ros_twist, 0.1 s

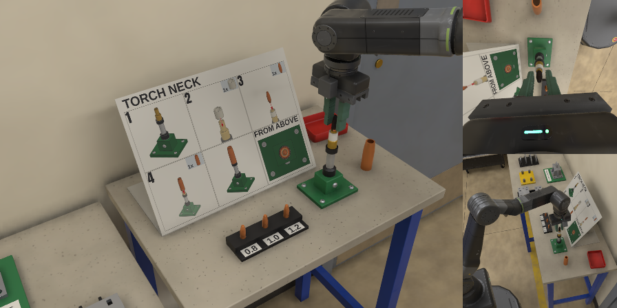R 657 85 1010, 0 0 -100, -100 7 0, 22. Camera 157 820 1574, 60 -53 -60, -68 -73 -3

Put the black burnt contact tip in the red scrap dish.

twist: {linear: {x: 0.005, y: 0.002, z: -0.003}, angular: {x: -0.02, y: 0.01, z: -2.10}}
gripper: {position: 0.022}
